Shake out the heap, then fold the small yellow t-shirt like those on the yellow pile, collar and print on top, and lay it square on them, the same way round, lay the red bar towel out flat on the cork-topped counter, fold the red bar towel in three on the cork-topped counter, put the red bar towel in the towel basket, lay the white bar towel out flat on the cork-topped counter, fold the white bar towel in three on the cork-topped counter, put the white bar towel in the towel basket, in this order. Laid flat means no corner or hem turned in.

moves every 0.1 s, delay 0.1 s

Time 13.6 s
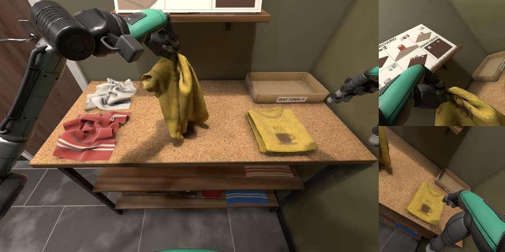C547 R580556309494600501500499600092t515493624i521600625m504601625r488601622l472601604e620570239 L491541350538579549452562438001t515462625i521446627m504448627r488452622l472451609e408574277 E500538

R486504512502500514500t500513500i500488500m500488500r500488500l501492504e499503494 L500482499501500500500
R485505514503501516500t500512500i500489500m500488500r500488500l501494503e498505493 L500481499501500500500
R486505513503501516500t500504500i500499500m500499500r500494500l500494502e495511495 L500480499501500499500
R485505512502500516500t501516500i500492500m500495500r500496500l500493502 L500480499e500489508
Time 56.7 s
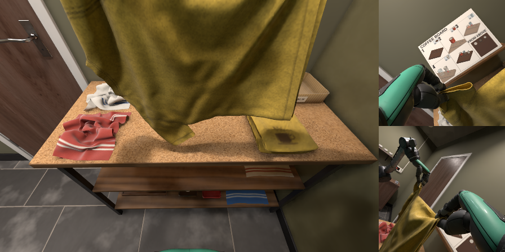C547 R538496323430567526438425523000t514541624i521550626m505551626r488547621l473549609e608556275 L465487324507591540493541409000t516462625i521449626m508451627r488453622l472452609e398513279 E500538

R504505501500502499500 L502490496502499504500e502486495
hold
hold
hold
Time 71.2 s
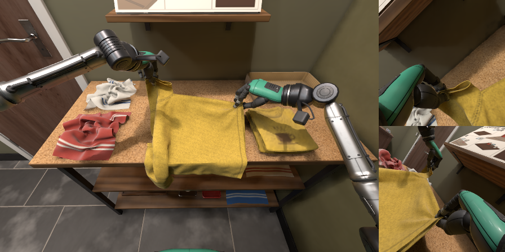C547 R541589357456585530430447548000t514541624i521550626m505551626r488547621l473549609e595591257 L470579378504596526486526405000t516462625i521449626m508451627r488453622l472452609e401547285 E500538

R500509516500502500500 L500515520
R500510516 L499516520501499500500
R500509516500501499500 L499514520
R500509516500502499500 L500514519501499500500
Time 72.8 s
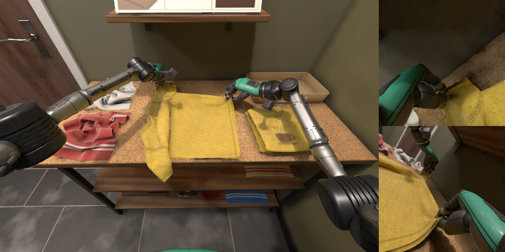C547 R541604387461586531433450554000t514541624i521550626m505551626r488547621l473549609e580582278 L470603412503595532491532406000t516462625i521449626m508451627r488453622l472452609e431555297 E500538

R500505516500501499500 L499509517502499500500
R500503513500501499500 L499506514
R500502509 L499504509502499500500
R500501505 L500502504
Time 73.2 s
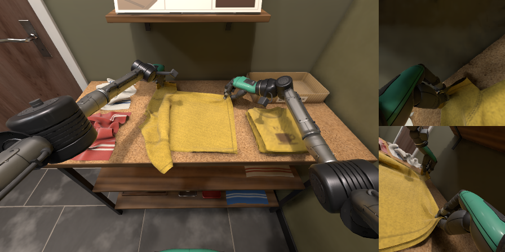C548 R541606393461587531433450555000t514541624i521551626m505551626r488547621l473549609e577578283 L470606418503594534492534406000t516462625i521449626m508451627r488453622l472452609e445554298 E500538

R500500501500501500500
R500499500
hold
hold
hold
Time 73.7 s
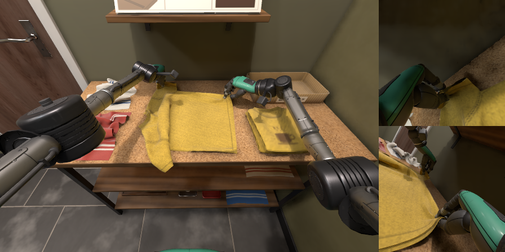C547 R541606393461587532433450555000t514541624i521550626m505551626r488547621l473549609e577578284 L470606419503594534493534406000t516462625i521449626m508451627r488453622l472452609e447554299 E500538

R500499499 Lt504463481
R500499498 L500499499
hold
L499500499
hold
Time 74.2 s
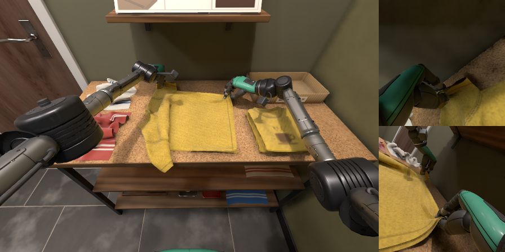C547 R541606393461587532433450555000t514541624i521550626m505551626r488547621l473549609e577578283 L470606419503594534493535406000t516462625i521449626m508451627r488453622l472452609e446554298 E500538

hold
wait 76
R501501500 L500501501
R501503501t504527486i498485493m500493495r500503501l499503501 L500503501t503470486i499515494m497509495r499497500l499496501
R501504502t502506496i499503500m499506499r499511501l498508501 L500503501t500491495i500499499m496495498r499489501l498489502e523495500
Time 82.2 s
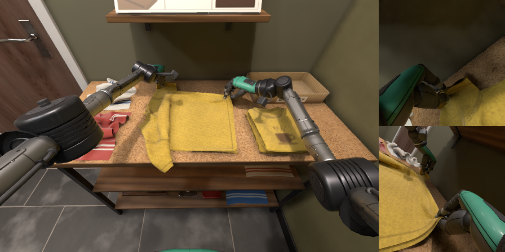C547 R541607393462587532433450555000t514541624i521551626m505551626r488547621l473549609e577578284 L470607419503594534493534406000t516462625i521449626m508450627r488453622l472451609e448554299 E500538

R501504501t501485500i499515500m499516499r499521501l499521501 L499503500t499512499i499484500m496481499r499480501l499479501e526494499
R502503501t501480501i499519500m500520501r500517500l500520500 L500502499t499518500i498479501m498480499r499479500l501478500e515497499
R502504501t501478501i500517499m500514500r501509499l501512499 Lt500520501i498480499m499484500r501486499l502486499
Rt500490500r501507499l501506499 Lt500510500i499490498r501493499l501494499
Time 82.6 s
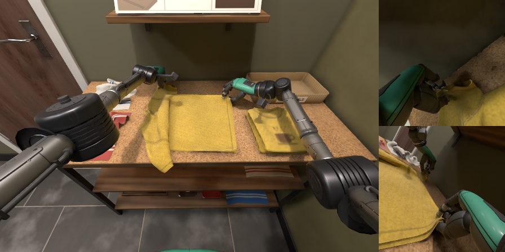C547 R542609394461587532433450556025t515527624i521567626m504569626r487566622l472570610e576577285 L469608419503594534492534406026t515473625i522433627m504432625r486432622l472429610e454552298 E500538

Ri500503500l501504499 Lt500502500i500497499
hold
Rt500499501 L501500500i500501500
hold
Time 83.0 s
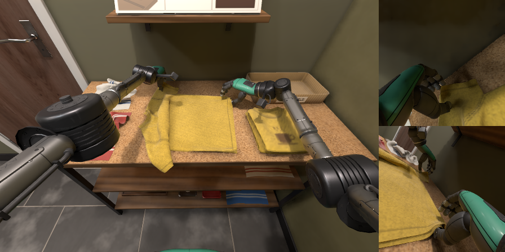C547 R542609394462587532433450555034t515522624i521572626m504572625r488572621l473574609e576577285 L470608419503594534493534406036t515478625i521427625m504428625r487427622l472426609e454552298 E500538

hold
hold
R504499500t500495500i500502499m500502500r500503500l500502500 L500496501t500502500i500498500m500498500r500498500l500497500e488502501
R508497499t500489500i500507500m500508500r500508500l500507500 L500493502501500500500t500507500i500492500m500493500r500493500l500492500e475503502
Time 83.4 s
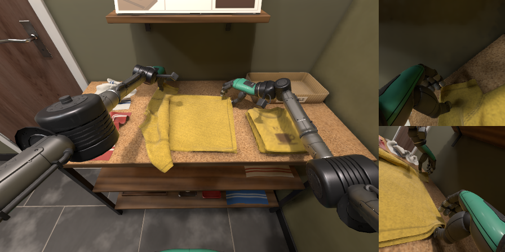C547 R542609394462587532433450556034t515523624i521572626m504572625r488572621l473575609e576577285 L470608419503594534493534406035t515478625i521428625m504428625r487427622l472426609e454552298 E500538

R511494497t500488500 L498489502502500500500t500507500e472501501
R512492495t500489500 L499488500502500500500i500495500e477498500
R511489493t500494500 L500484499e481496500
R509486490t500501500 L499482498e482495500
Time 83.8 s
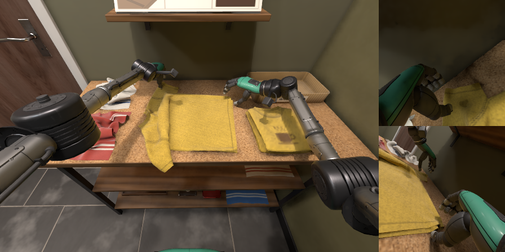C548 R547606392462587532433450556054t515510624i521579626m504580625r488580621l473581609e580578282 L469603419503593537493537407049t515485625i521421625m504421625r487421621l472418609e442552299 E500538

R507482487500501499500t500504500 L497479494500502500500e472494498
R505477485499502498500t500504500 L494477487500503500500
R503472481498504498500 L490474476499504499500
R502469478497505497500 L487473467497505499500
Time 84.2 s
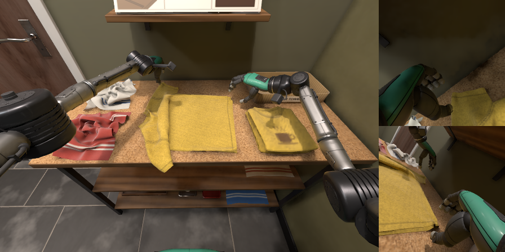C548 R550598386464588532434452558051t515513624i521579626m504580625r488580621l473581609e586581276 L467594415503593537490537408050t515485625i521421625m504421625r487421621l472418609e425549296 E500538

R502468476496506496500t500501500 L486473461497507500500
R501471476495507496500 L486476458496508500500
R501478476495507496500 L485482457496508500500e456488475
R501485475496507497500 L486488457496508500500
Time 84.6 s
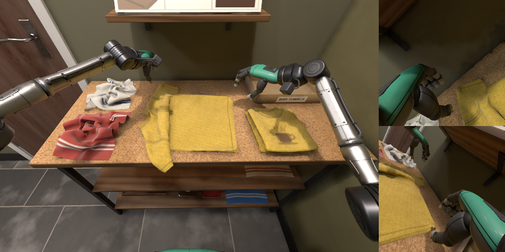C547 R551586377471591531437458565050t515514624i521579626m504580625r488580621l473581609e593581271 L462584400506594534483534408050t515485625i521421625m504421625r487421621l472418609e409547290 E500538

R501492475496507497500 L488494458496508501500
R500498474495507497500 L490499459496507501500
R500499473495507497500 L491500460496507501500
R499500472495507497500 L491500459496508501500
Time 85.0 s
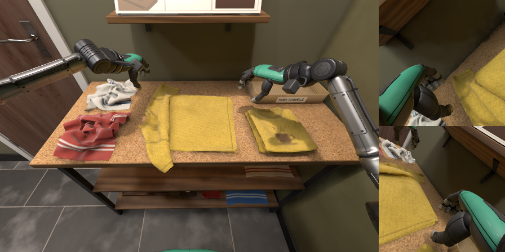C547 R551583365480594527444466576050t515514624i521579626m504580625r488580621l473581609e600583262 L456581380508596528471529409050t515485625i521421625m504421625r487421621l472418609e391544276 E500538

R498500471495507497500 L491499457496509501500
R497500471495508497500 L492500455496509501500
R497501470494508496500 L492500454496509501500
R496502468494508496500 L493500454496509501500
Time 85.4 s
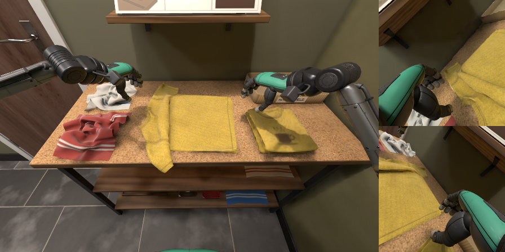C547 R551583352487597522452474584050t515514624i521579626m504580625r488580621l473581609e605583255 L452581361509597523459525412050t515485625i521421625m504421625r487421621l472418609e381542262 E500538

R496503467494509497500 L493500453496509501500
R496503468494509497500 L494500453495509501500
R497503474495507498500 L495500460496508501500
R497503481496505498500 L497500471497506501500
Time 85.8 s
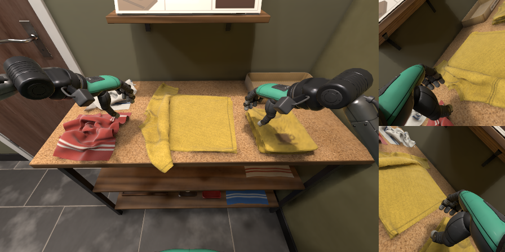C547 R550584338494599516463483591050t515514624i521579626m504580625r488580621l473581609e607583250 L450581340510598517448519417050t515485625i521421625m504421625r487421621l472418609e375539248 E500538

R498502490 L499500486
L500500497499502500500
L500500500
hold
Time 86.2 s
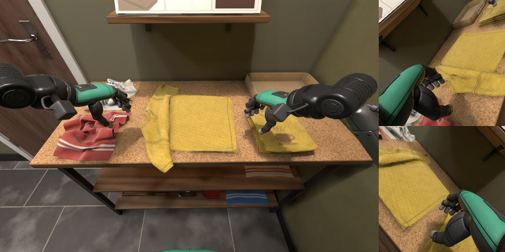C547 R549585334495599513466486593050t515514624i521579626m504580625r488580621l473581609e608583249 L449581334510598515444518419050t515485625i521421625m504421625r487421621l472418609e374538245 E500538

Rt500503500i500497500m500497500r500498500l500497500 L500500500t500495500i500503500m500503500r500503500l501502500
R496503498500503500500t500504500m500499500r500496500 L504504501500504500500t500494500i500505500m500505500r500505500l501504500
R492507498500505500500t501515498i500492499m500496500l500497500 L509509503499509500500m500505500r500505500l500504500
R487512497500507500500t500501500i500498500m501500500 L513514505499513501500t500496499i500502500m500501500l500504500
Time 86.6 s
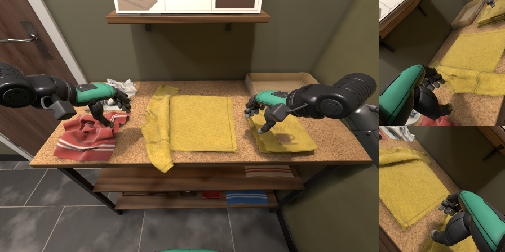C547 R548586333495599513467486593046t515516625i521577626m504578625r488578621l473579609e607583249 L450582335510598514442517420043t515482625i521423625m504424625r487423622l473420609e374539246 E500538

R484514496500509500500t500510498i500494499m500496499 L515518505500516501500t501488497i500505499m500503499e507504520
R484514495500509500500t499495501i500502500m500499500 L516519504500516501500t500501500i500502500m500501500
R484513495500509500500 L515517504500515501500
R486513496500508499500 L514517504499514501500
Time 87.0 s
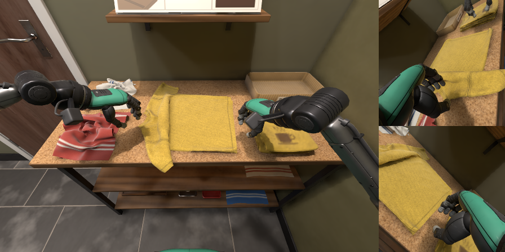C548 R541592331497599514480486597036t515523624i521573625m504575625r488576621l473578609e602588249 L457590336512599510424516437033t515476624i521428625m504427625r487426622l473424609e378541255 E500538

R488514497500507499500 L513516504499513500500t500502500i500499500
R489514497500506500500 L512516503499511500500
R491513497500505500500 L510515502500510501500
R493512498500504500500 L507514501500508501500
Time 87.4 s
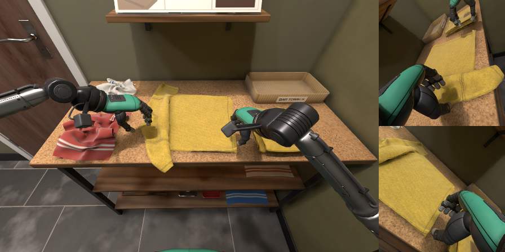C548 R537597330499599514489486598041t515519625i521575625m504576625r488576621l473578609e598591250 L462596338513599507414514451038t515480624i521427625m504427625r487426622l473424609e381544260 E500538

R495511498500503500500 L505513501500505500500
R497511498 L503512501
R499511499 L501512500500501500500
R500511500 L500511500
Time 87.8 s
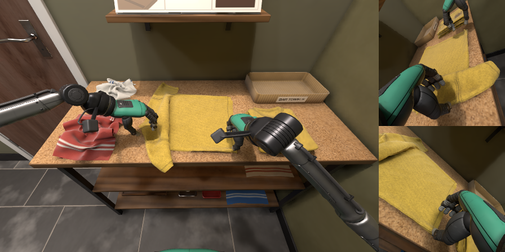C547 R534603329499599514494486599041t515519625i521575625m504576625r488576621l473578609e596593247 L464603338513599505410514458038t515479624i521426625m504427625r487426622l473424609e383547264 E500538

R500510500 L500511500
R500510500 L500510500
R500510500 L499510500
R500509500 L499509499
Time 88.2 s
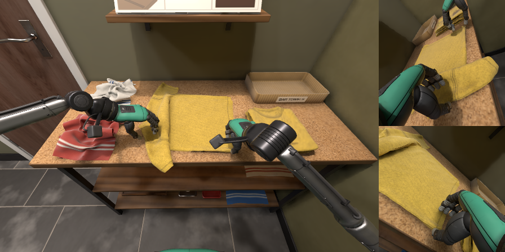C547 R534607329499599514494486599041t515519625i521575625m504576625r488576621l473578609e596594246 L464607338513599505410514459038t515479624i521426625m504427625r487426622l473424609e383549264 E500538

R500509499 L500508499
R500507499 L501506500
R501505500 L501504500
L500502500
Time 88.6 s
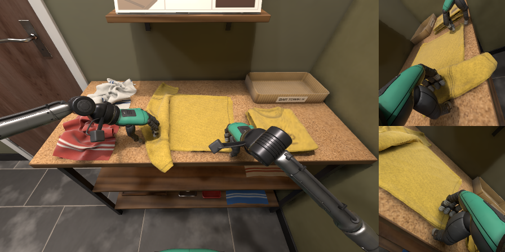C547 R534611329499599514494486599041t515519625i521575625m504576625r488576621l473578609e597594244 L464611338513599505410514459038t515479624i521426625m504427625r487426622l473424609e384550264 E500538

hold
Rt500499500
hold
R500502500499501500500t500503500i500498500m500497500r500498500l500497500 L500501500500500501500t500499501i500502501m500503500r500503500l500502500
R500503501494501499500t500505500i500495500m500495500r500496500l500495500 L501502500497500506500t500496500i500504500m500505500r500505500l500504500
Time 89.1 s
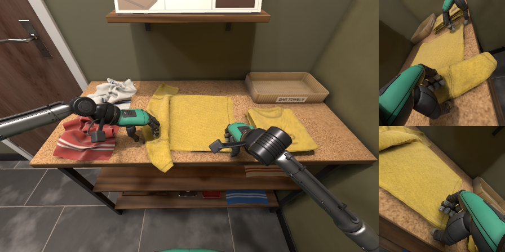C547 R534611329499599513494487599040t515519624i521574625m504575625r488576621l473577609e596594244 L464611339512599505410513459037t515479624i521427625m504427625r487427622l473424609e384550265 E500538

R500504502489500499500r500496500l500495500 L502503500495500510500i500505500m500505500r500505500l500504500e507493514
R500503502491500500500t500505500i500496500m500495500r500496500l500495500 L501503501496500508500t501495500i500506500m500505500r500505500l500505500
R500502501496500500500t500505500i500496500m500495500r500496500l500495500 Li500505500m500505500r500505500l500505500
R500501499t500505500i500496500r500496500l500495500 Lt500496500i500506500m500505500r500505500l500505500
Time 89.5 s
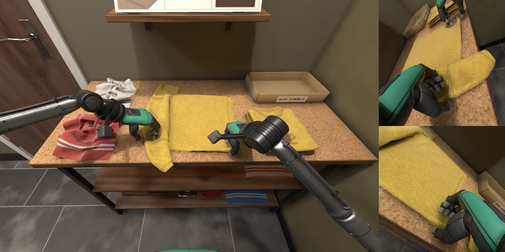C548 R534611329500600502495498600031t515524625i521569625m504570625r488571621l472571609e594594249 L464611338502600500409502459027t515474624i521432626m504433625r487432622l472430609e386548268 E500538

Rt500505500i500496500m500495500r500496500l500495500 L499501499t500496500i500506500m500505500r500505500l500505500
Rt500505500i500495500m500495500r500496500l500495500 Lt500496500i500506500m500505500r500505500l500505500
Rt500505500m500495500r500496500l500495500 Lt500496500i500506500m500505500r500505500l500506500
Rt500505500i500495500m500495500r500496500l500495500 Lt500496500i500506500m500505500r500505500l500506500
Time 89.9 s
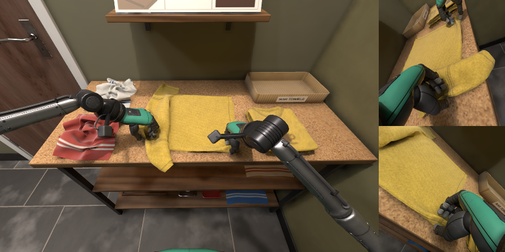C547 R534611329500600502494498600020t515530625i521564625m504564625r488566621l472565609e594594249 L464611338502600500409502458016t515470624i521439626m504439625r487439622l472436609e386548269 E500538

Rt500505500i500495500m500495500r500496500l500495500 Lt500496500i500506500m500505500r500505500l500506500
Rt500505500i500495500m500495500r500496500l500495500 Lt500496500i500507499m500505500r500505500l500506500
Rt500505500i500495500m500495500r500496500l500495500 Lt500496500i500507499m500505500r500505500l500506500
Rt500505500i500495500m500495500r500496500l500495500 Lt500495500i500506499m500505500r500505500l500506500
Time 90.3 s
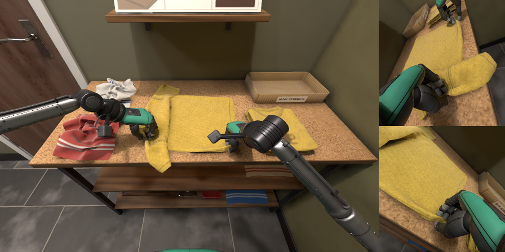C547 R534611329500600502494498600008t515535625i521559625m504558625r488561621l472559609e594594249 L464611338502600500409502458005t515465624i521446626m504446625r487445622l472444610e386548269 E500538

Rt500505500i500495500m500495500r500496500l500495500 Lt500495500i500505499m500505500r500505500l500506500
Rt500506500i500494500m500494500r500496500l500495500 Lt500494500i500505499m500505500r500506500
Rt499507499i500494499m500494499r500496500l500495500 Lt500493500i500505499m500505500
Rt499508499i500493499m500494499r500496500l501496500 Li500502499m500501499
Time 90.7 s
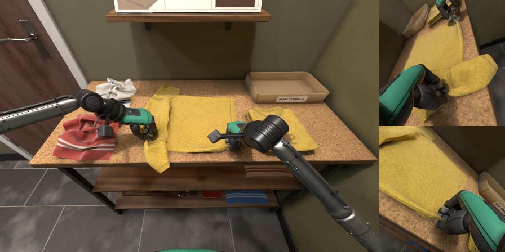C547 R534611329500600502494498600000t516538626i521554626m504553626r488555621l472551609e594594249 L464611338502600501409502458000t514464626i521449626m503451626r487452622l472451610e386548269 E500538

Rt500505498i500496499m500498499r500494500 Lt502482494i499509497m501505498
Rt501518493i500490496m501495497r500493500 Lt504469486i498516493m501509495
Rt503531487i499483493m501491496 Lt505461480i497521490m502512494
Rt504539480i498479490m501489494
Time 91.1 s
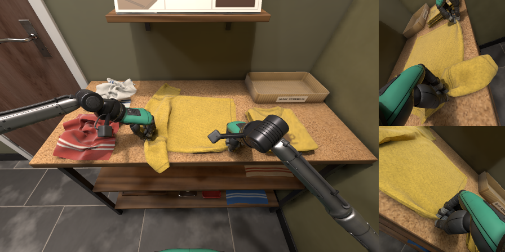C547 R534611329500600502494498600000t516539625i522553626m504551625r488549622l473549609e594594249 L464611338502600500409502458000t514462626i521450626m502452625r487453622l472451610e386548269 E500538

Rt504538481
Ri494481491
Ri496479490m501490495
hold
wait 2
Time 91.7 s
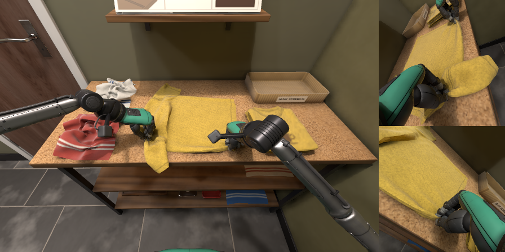C547 R534611329500600502494498600000t516542625i523553626m505551626r488547621l473549609e594594249 L464611338502600500409502458000t513461625i522451625m502452625r487453622l472451610e386548269 E500538

R499501500500500500500 L498496501501501498500
R499499500501500500500 L496491501501502497500
R500497500502500500500 L494486501502502496500
R500496500502500500500 L493484500502502495500
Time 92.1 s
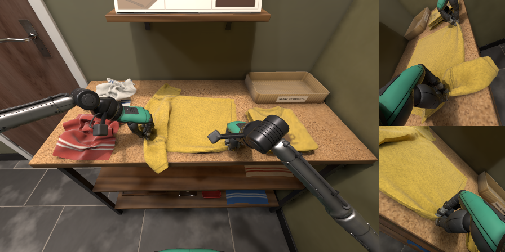C548 R534611329500600503494497600000t515542625i523553626m506551626r488547621l473549609e594594249 L463609338504600501408505460000t513461625i522451625m502452626r487453622l472451610e385548267 E500538

R500496499502500500500 L492486500502503494500
R500497499 L491491500502504495500
R500498500 L490495501502504496500
L489499502502503496500
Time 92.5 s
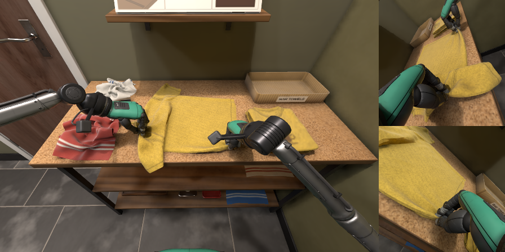C548 R534609329500600505494495600000t515542625i523553626m506551626r488547621l473549609e594594248 L460604338512599505407513465000t513461625i522451625m502452626r487453622l472451610e383547264 E500538

L488502501501504496500
R501500500 L486503501500504497500
L484505501500504498500
R501501500 L484508501501504498500
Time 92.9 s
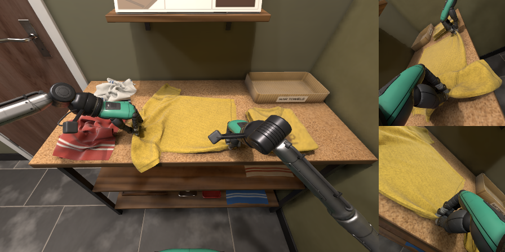C548 R534609329500600505494495600000t515542625i523553626m506551626r488547621l473549609e594594248 L454605339518598505406519472000t513461625i522451625m502452626r487453622l472451610e382548261 E500538

L487509500501503498500
R501501499 L490507500500502499500
L495504500
L499501500500501500500
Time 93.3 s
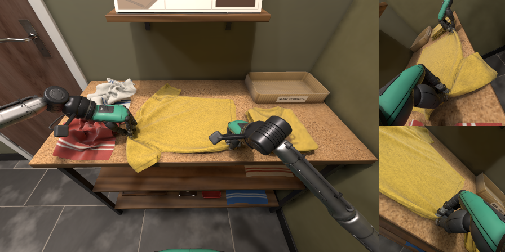C548 R535610329500600505494495600000t515542625i523553626m506551626r488547621l473549609e595594248 L449608339520598505406521475000t513461625i522451625m502452626r487453622l472451610e381550260 E500538

hold
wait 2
L500501500i497519491r500499500
L499503500t505474488i498510495m502504496r500494501l499495500
L498505500t503497497i499494500m502490500r500488501l499488501
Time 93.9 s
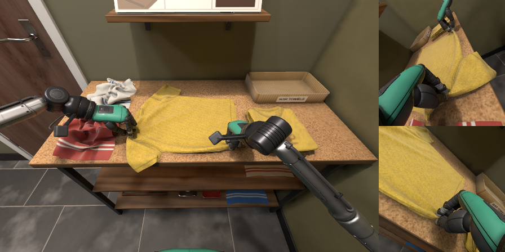C548 R535610329500600505494495600000t515542625i523553626m506551626r488547621l473549609e595594248 L449608339520598505405521476000t513461625i522451625m502452626r487453622l472451610e381550260 E500538

L498505500t502514499i499484500m501484500r499480500l499481501
Lt502517500i500482500m501486500r501486499l501482500
R500500500 Lt501517501i500484499m501487500l502489499
Lt500507501i500493500m501493500r501495500
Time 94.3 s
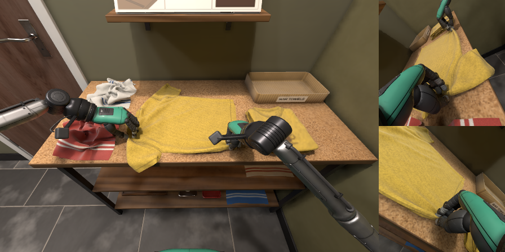C548 R535610329500600505494495600000t515542625i523553626m506551626r488547621l473549609e595594248 L449610339521598505405521475023t515473624i521434626m503436625r487434622l471430610e382551260 E500538

Lt500501500i500499500
hold
hold
hold
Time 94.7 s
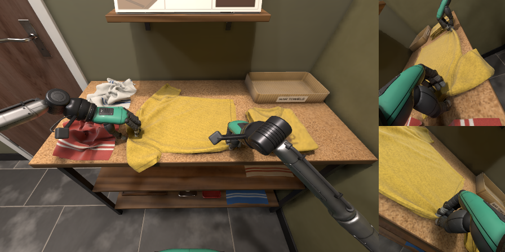C548 R535610329500600505494495600000t515542625i523553626m506551626r488547621l473549609e595594248 L449610339520598505405521475030t515476624i521431625m504430625r488430622l473428610e382551260 E500538

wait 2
L500494499500498501500t500504500i500496500m500496500r500496500l500496500
L500487499500495501500t500506500i500494500m500494500r500494500l500494500
L500482498499492502500
L500482498499490502500
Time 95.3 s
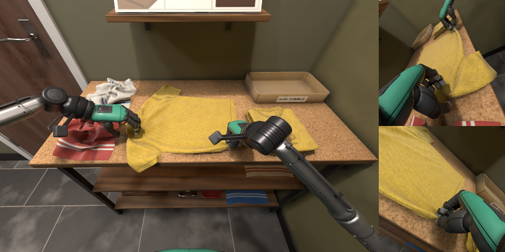C548 R535610329500600505494495600000t515542625i523553626m506551626r488547621l473549609e595594248 L448605339518598506407519469040t515481624i521425625m504425625r488425622l473423610e380548258 E500538

L501487497499489502500
L503494496499489502500
L505497494499488502500e495491491
L506498492499487501500e495492490
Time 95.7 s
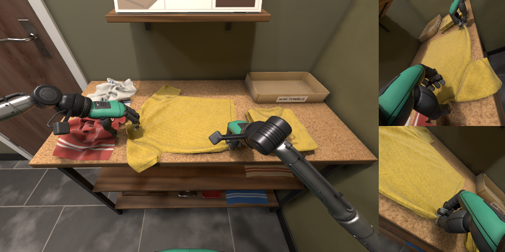C548 R535610329500600505494495600000t515542625i523553626m506551626r488547621l473549609e595594248 L449602338514599507412516455042t515482624i521425625m504425625r488425622l473422610e378546255 E500538

L508497491500486501500e496493491
L510499489499486501500
L511498488499486501500
L511498488499486501500
